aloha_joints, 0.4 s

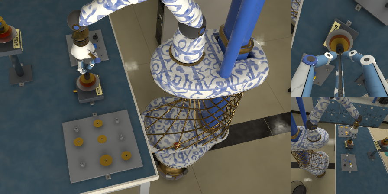R joints -31 29 -38 104 22 54 -17, 509 15 958, 1 0 -100, 100 2 1, 15, tips 0 -15 146, 13 8 146, -13 7 147. Torso joints 532. Base. Camera 525 939 2028, -17 -55 -82, -97 25 3
[-0.546, 0.508, -0.657, 1.819, 0.378, 0.936, -0.294, 0.10, 0.000, -0.015, 0.146, 0.013, 0.008, 0.146, -0.013, 0.007, 0.147, 0.532, 0.000, 0.000, 0.000]

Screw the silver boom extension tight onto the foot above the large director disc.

[-0.393, 0.463, -0.453, 1.820, 0.251, 0.909, -1.084, 0.10, 0.000, -0.015, 0.146, 0.013, 0.008, 0.146, -0.014, 0.007, 0.146, 0.532, 0.000, 0.000, 0.000]
